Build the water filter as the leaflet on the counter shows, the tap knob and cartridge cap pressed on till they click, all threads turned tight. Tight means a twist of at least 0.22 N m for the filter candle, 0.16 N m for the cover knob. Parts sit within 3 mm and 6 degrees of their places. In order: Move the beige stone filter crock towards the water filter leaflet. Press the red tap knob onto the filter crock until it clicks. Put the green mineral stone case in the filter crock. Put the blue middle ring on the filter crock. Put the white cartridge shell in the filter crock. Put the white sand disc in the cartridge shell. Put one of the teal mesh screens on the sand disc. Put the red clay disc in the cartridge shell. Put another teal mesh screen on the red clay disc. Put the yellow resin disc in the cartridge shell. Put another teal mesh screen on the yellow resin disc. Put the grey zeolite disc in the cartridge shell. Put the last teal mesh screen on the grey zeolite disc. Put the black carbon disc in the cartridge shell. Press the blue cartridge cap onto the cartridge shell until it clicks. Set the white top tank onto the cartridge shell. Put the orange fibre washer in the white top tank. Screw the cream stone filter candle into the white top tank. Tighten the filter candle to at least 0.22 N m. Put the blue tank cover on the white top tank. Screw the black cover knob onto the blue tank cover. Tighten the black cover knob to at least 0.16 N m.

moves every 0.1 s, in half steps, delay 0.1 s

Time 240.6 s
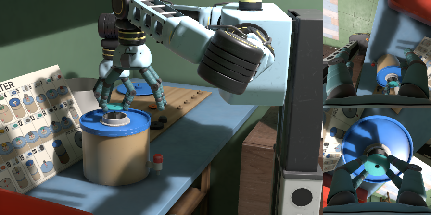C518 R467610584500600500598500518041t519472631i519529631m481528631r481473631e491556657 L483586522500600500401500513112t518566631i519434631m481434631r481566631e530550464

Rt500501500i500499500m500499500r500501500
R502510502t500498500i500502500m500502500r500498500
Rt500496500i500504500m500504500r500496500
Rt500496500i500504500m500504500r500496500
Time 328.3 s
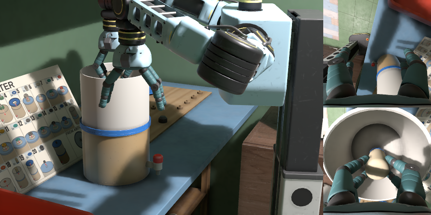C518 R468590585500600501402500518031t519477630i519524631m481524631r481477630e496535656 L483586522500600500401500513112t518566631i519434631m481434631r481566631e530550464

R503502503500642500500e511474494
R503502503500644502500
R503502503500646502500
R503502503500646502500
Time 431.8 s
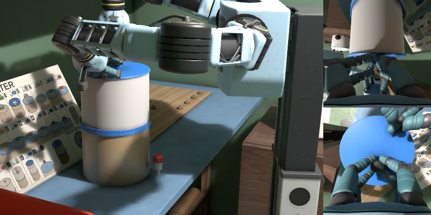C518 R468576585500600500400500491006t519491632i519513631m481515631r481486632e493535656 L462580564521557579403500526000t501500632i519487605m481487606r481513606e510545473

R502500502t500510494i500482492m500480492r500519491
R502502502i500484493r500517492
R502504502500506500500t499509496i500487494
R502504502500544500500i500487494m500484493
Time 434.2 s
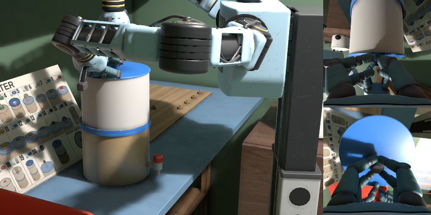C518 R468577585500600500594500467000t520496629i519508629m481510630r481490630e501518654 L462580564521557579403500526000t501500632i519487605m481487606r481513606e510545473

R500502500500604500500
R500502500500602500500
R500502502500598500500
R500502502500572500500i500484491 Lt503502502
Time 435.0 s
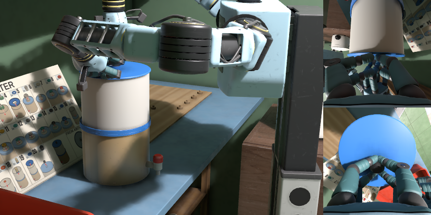C518 R468577584500600500542500409000t520497629i519506629m481510630r481493630e504513652 L462580564521557579403499526000t501502633i519487605m481487606r481513606e510545473

hold
R500500502500498500500 Lt503498501
R500500502500490500500 Lt504497501
R500502502500486500500t499508496i500486492m500482491r500516491
R500502502500488500500t499498499i500497497m500493496r500505497 Lt504499501
Rt499486502i500511501m500507500r500491501
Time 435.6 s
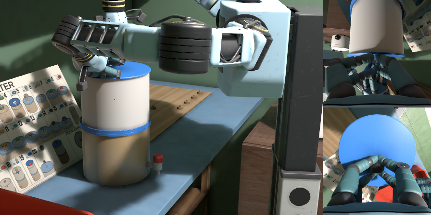C518 R468577584500600500545500411000t520497629i519506629m481509630r481493630e504513652 L462580564521557579403499526000t501501633i519487605m481487606r481513606e510545473

Rt499482502i500515502m500512501r500486501
Rt499481502i500517502m500514501r500485501
R500500502t499488501i500515502m500513501r500486501 Lt504498500
Rt499497501i500508501m500506501r500494501
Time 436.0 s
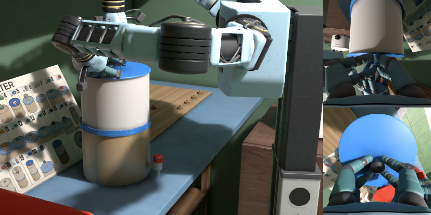C518 R468577585500600500548500412021t519481631i519517630m481518631r481482631e504514652 L462580564521557579403499526000t501501633i519487605m481487606r481513606e510545473

Rt499501500i500501500m500501500r500499500 Lt504497500
Ri500498500m500498500r500502500
Ri500497500
Rt500501500
Lt504496500
hold
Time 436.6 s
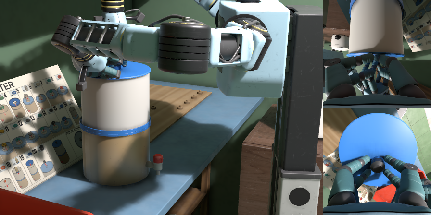C518 R468577585500600500548500412027t518478631i519522631m481522631r481478631e504514652 L462580564521557580403499526000t501500633i519487605m481487606r481513606e510545473

hold
R506498501 L506488501
Rt500505500i500495500m500495500r500505500 L505468497
L496450472
R506500501t500505500i500495500m500495500 L486442444t499500500
Rt500505500i500495500m500495500r500505500 L478446413t497502500
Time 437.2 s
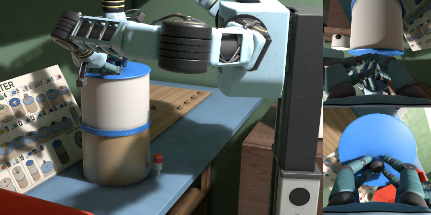C518 R468577584500600500548500412021t518482631i519519631m481519631r481481631e504513652 L462577563521557579403500526000t505497633i519487605m481487606r481513606e511545472

Rt500505500i500495500m500495500r500505500 L474456394
Rt500505500i500495500m500495500r500505500 L475466398
Rt500501500i500495500m500495500r500505500 L479476418t499501500e509496496
Ri500495500m500495500r500499500 L488486450
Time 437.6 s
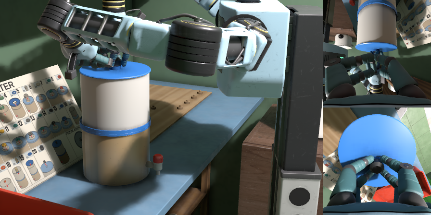C518 R468577584500600500548500412011t518487631i519514631m481514631r481486631e504513652 L458569548521557579403500526000t502499633i519487605m481487606r481513606e515545470

Rt500499500i500494500m500500499r500499500 L495492476
Ri500494499m500501499
Ri500493499
Rt500504498i500495497m500494498r500505498
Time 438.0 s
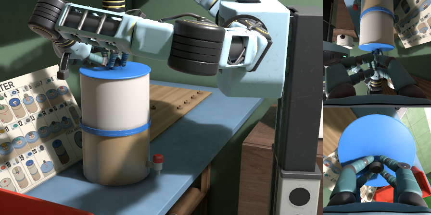C518 R469577584500600500548500412009t518485632i519510632m481513631r481485632e504514652 L456567541521557579403500526000t501499633i519487605m481487606r481513606e515544470

Rt500508497i500491496m500489497r500511496
Rt500509497i500489495m500486496r500514495
Rt500507498i500492496m500490497r500511496
R503498503t500504499m500492497r500508497 L503500505
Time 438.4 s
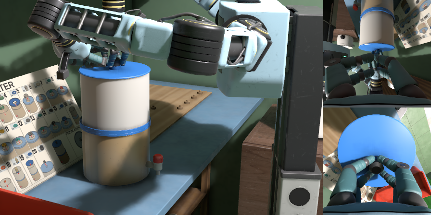C518 R468577584500600500548500412003t519489630i519507631m481511631r481487631e504514652 L456567541521557579403500526000t501499633i519487605m481487606r481513606e515544470

L505498507
hold
L503498505
hold
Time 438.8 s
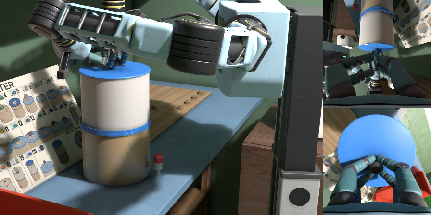C518 R468577584500600500548500412002t519489631i519507630m481511631r481487631e504514652 L456567542521557579403500526000t501499633i519487605m481487606r481513606e515544470

hold
R500500502
R497500503
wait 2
R499500504
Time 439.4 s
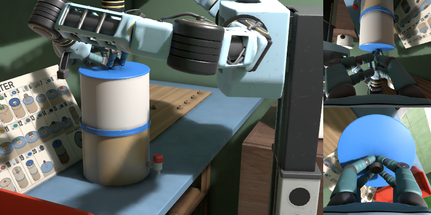C518 R468577584500600500548500412002t519489630i519507630m481511631r481487631e504514652 L456567542521557579403500526000t501499633i519487605m481487606r481513606e515544470

hold
hold
Rt499504498i500492496m500491496r500510496
Rt499503498i500494497m500492497r500508497
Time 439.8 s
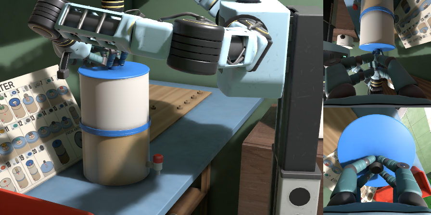C518 R468577585500600500548500412002t519489630i519507630m481510631r481487631e504514652 L456567542521557579403500526000t501499633i519487605m481487606r481513606e515544470

Rt500497500i500502499m500500499r500501499
Rt500491501i500511501m500508500r500494500
Rt500490501i500514501m500511500r500492500
Rt499490501i500514501m500511501r500491501
Rt500495500i500510500m500507500
Rt500499500i500504500m500502500r500498500
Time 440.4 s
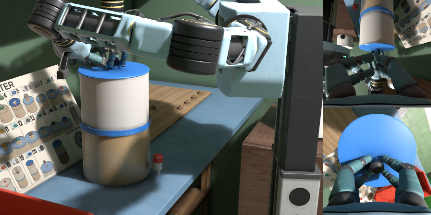C518 R467578585500600500548500412023t519480631i519519631m481519631r481481631e504514652 L456567542521557579403500526000t501499633i519487605m481487606r481513606e515544470

Ri500500499
Ri500499500
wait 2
R502478502
R505454505t500499500i500501500m500501500r500499500
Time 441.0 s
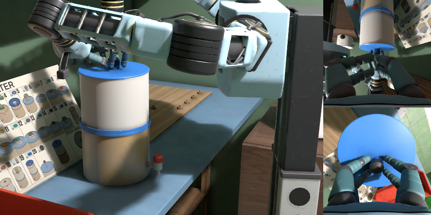C518 R468577585500600500548500412028t519479631i519522631m481522631r481479631e504514652 L456567542521557579403500526000t501499633i519487605m481487606r481513606e515544470

R511432517
R521428533t500496500i500504500m500504500r500496500
R538444562i500503500r500496500
R552466587t500494500i500505500m500506500r500494500e541476581
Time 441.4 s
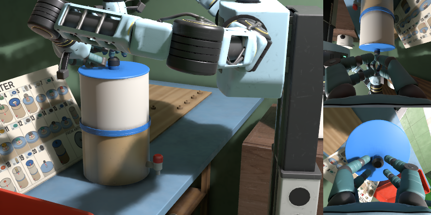C518 R468569586500600500548500412030t519477631i519523631m481523631r481477631e506511654 L456567542521557579403500526000t501499633i519487605m481487606r481513606e515544470

R561486606i500504500r500495500
R565494613t500495500i500505500m500506500r500494500
R567498613t500496500i500505500
R564500608t500496500i500505500m500505500r500495500
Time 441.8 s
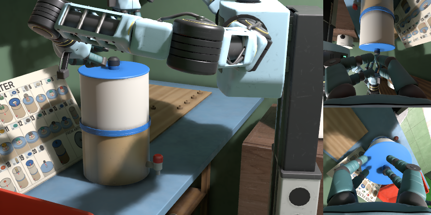C518 R477565601499600499548500412041t519471631i519528631m481528631r481472631e514508669 L456567542521557579403500526000t501499633i519487605m481487606r481513606e515544470

R556500590t500497500r500497500
R544500571
R527502543
R515502524
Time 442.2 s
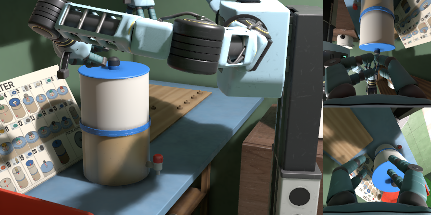C518 R485565616499600499548500412049t519468631i519532631m481533631r481468631e522510684 L456567542521557579403500526000t501499633i519487605m481487606r481513606e515544470

hold
hold
hold
hold
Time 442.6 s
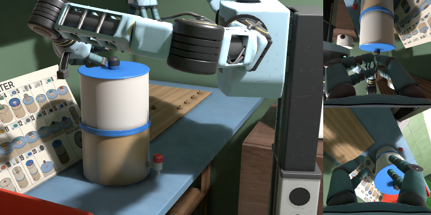C518 R487565619500600500548500412049t519467631i519533631m481533631r481467631e524511686 L456567542521557579403500526000t501499633i519487605m481487606r481513606e515544470

hold
hold
hold
hold
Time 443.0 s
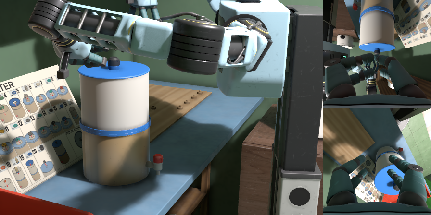C518 R487565619500600500548500412049t519467631i519533631m481533631r481467631e524511686 L456567542521557579403500526000t501499633i519487605m481487606r481513606e515544470

hold
hold
hold
hold
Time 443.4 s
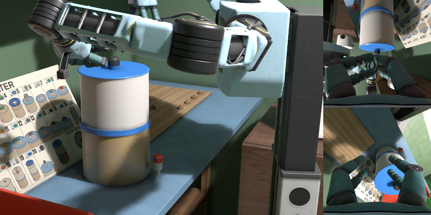C518 R487565619500600500548500412049t519467631i519533631m481533631r481467631e524511686 L456567542521557579403500526000t501499633i519487605m481487606r481513606e515544470

done
